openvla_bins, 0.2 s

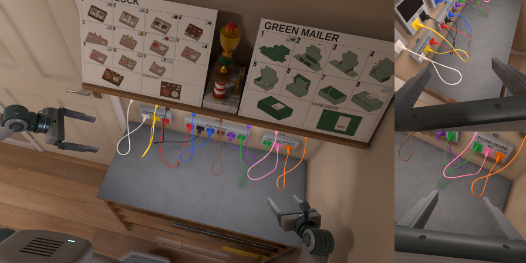R 330 267 1071, -12 -23 97, 99 -8 10, 90. L -401 10 1064, 69 20 70, 26 83 -50, 128. Base. Camera 1285, 4 -52 -85

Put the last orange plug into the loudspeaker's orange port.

done
